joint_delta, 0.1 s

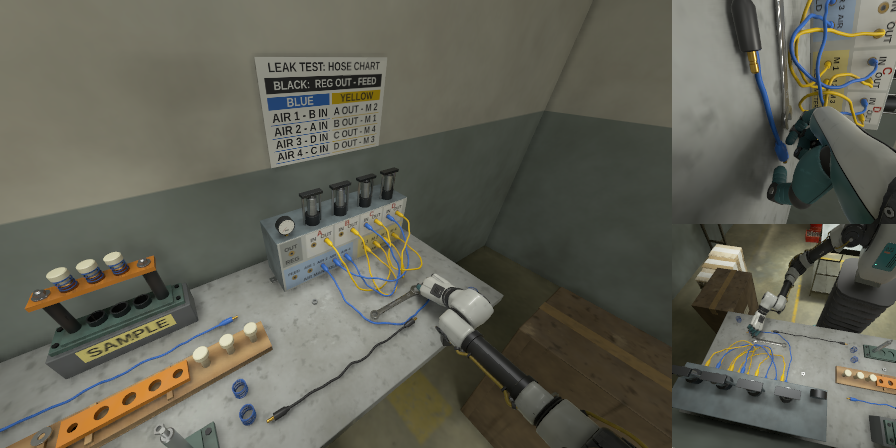R joints -9 46 93 16 -31 -23, 458 -550 851, 32 -62 -72, 89 46 1, 18, tips 17 24 106, 17 70 108, 6 43 74, -10 40 66, -21 39 60. Torso joints 379. Base. Head -22 33. Camera 82 -39 1500, 77 -31 -56, -38 -93 0

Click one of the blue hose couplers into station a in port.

R513483480496507478499t499500500i500500500m500500500r500500500l499500499 B500500500
